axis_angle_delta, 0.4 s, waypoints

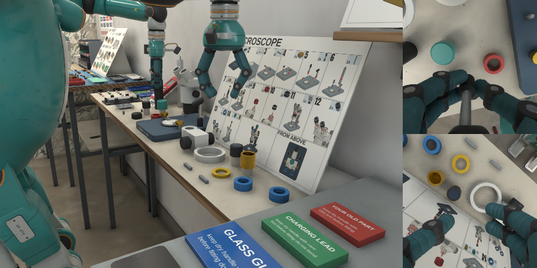R 420 -306 174, -1 -1 -100, -64 77 0, 34, tips 0 -26 145, 12 25 147, -12 25 147. L 451 165 119, -4 1 -100, -35 -94 1, 7, tips 0 12 145, 12 -11 146, -12 -13 147. Base. Camera 34 -898 305, 46 83 -31, 87 -49 0

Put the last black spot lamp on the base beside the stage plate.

right position: 0.0 0.0 0.0; gripper: 3.4; thumb: 0.0 0.0 0.0; index: 0.0 0.0 0.0; middle: 0.0 0.1 0.0
left position: 2.9 -9.0 -2.2; rotation: 0.03 0.07 1.00 20.3; gripper: 0.0; thumb: 0.0 -1.0 -0.4; index: 0.0 0.6 -0.2; middle: 0.0 1.0 -0.4
base: 0.0 0.0 0.0
